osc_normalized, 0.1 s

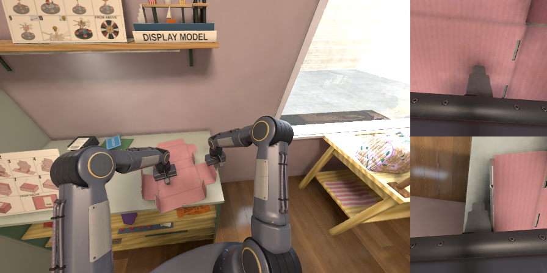R 521 -236 23, 0 0 -100, -3 100 0, 0. L 517 43 15, 0 0 -100, -2 100 0, 0. Base. Head -18 40. Camera 52 -27 709, 73 -23 -64, -30 -95 0

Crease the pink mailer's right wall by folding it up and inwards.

[0.005, 0.019, -0.021, 0.000, 0.000, 0.000, 1.00, 0.000, 0.000, 0.000, 0.000, 0.000, 0.000, 1.00, 0.000, 0.000, 0.000, 0.000, 0.000]
